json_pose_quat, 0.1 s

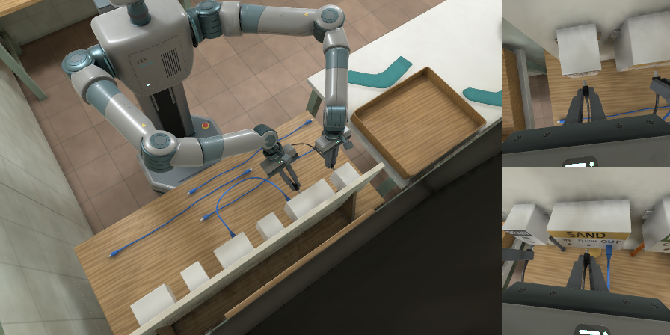R 718 235 207, 56 23 -79, 6 -97 -24, 14. L 711 407 207, 27 2 -96, 6 -100 0, 14. Base. Camera 989 -158 1396, -32 22 -92, 51 86 3
{"right": {"position": [0.718, 0.235, 0.207], "rotation": [0.124, -0.947, 0.005, -0.296], "gripper": 0.014}, "left": {"position": [0.711, 0.407, 0.207], "rotation": [0.004, -0.990, -0.032, -0.135], "gripper": 0.014}, "base": [0.000, 0.000, 0.000]}

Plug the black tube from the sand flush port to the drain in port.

{"right": {"position": [0.731, 0.237, 0.207], "rotation": [0.124, -0.947, 0.005, -0.297], "gripper": 0.000}, "left": {"position": [0.724, 0.408, 0.207], "rotation": [0.004, -0.990, -0.031, -0.135], "gripper": 0.000}}
